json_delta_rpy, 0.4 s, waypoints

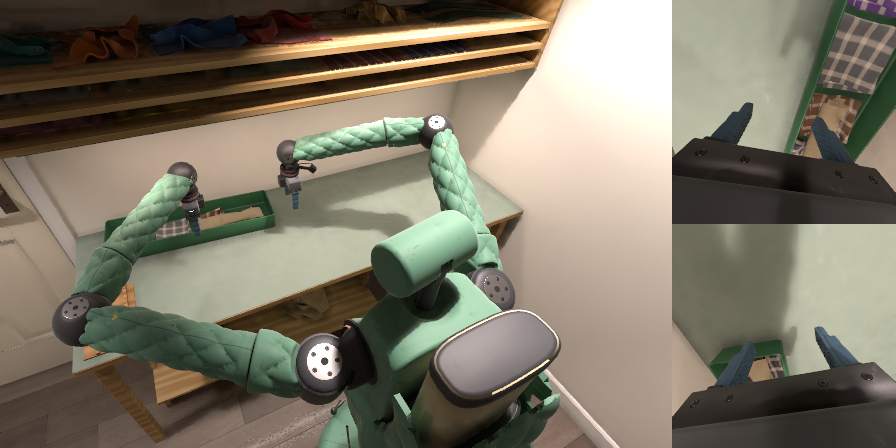R 791 39 148, 1 0 -100, -100 4 -1, 83. L 793 399 149, 1 0 -100, 100 -8 1, 83. Base. Camera -264 420 1045, 64 -36 -68, -45 -89 4

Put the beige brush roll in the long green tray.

{"right": {"position": {"x": -11.0, "y": -14.2, "z": 0.3}, "rotation": {"roll": -0.1, "pitch": 0.4, "yaw": 0.0}}, "left": {"position": {"x": -11.2, "y": 4.7, "z": -0.2}, "rotation": {"roll": -0.2, "pitch": 0.6, "yaw": -0.2}}, "base": {"forward": 0.0, "left": 0.0, "turn_left": 0.1}}
